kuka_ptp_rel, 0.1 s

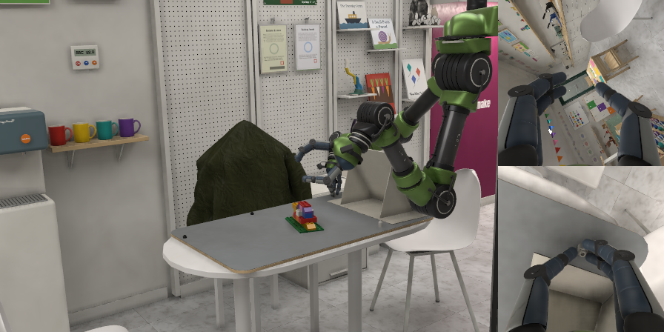R joints 39 39 45 37 -100 68, 571 -533 767, 0 0 -100, -27 -96 0, 8, tips 0 -14 146, 12 10 147, -12 13 147. L joints 46 12 135 0 -107 -45, 491 549 1113, 91 28 -29, -39 38 -84, 43, tips 0 31 145, 12 -29 146, -12 -29 146. Torso joints 589. Base. Camera 206 1982 1422, 28 -94 -20, -96 -28 -4

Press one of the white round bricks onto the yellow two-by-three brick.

R: PTP_REL {A1 0.00, A2 -0.04, A3 0.18, A4 0.01, A5 -0.11, A6 0.08}
R: GRIP(0.0)
L: GRIP(43.1)
